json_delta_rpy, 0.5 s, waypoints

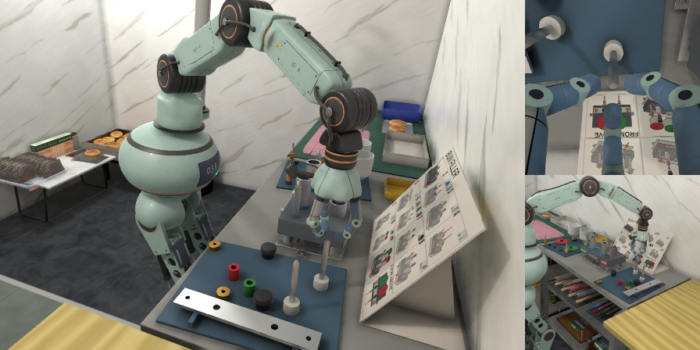R 544 -367 150, -1 -1 -100, 54 84 -1, 26, tips 0 -21 146, 18 10 147, -18 10 147. Base. Camera 604 -993 543, -29 87 -41, 94 34 5

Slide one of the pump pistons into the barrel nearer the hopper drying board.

{"arm": {"position": {"x": -0.6, "y": 0.6, "z": -55.5}, "thumb": {"thumb_x": 0.0, "thumb_y": -0.1, "thumb_z": 0.0}, "index": {"index_x": 0.6, "index_y": 0.1, "index_z": -0.2}, "middle": {"middle_x": -0.1, "middle_y": 0.2, "middle_z": 0.0}}, "base": {"forward": 0.1, "left": 0.0, "turn_left": 0.0}}
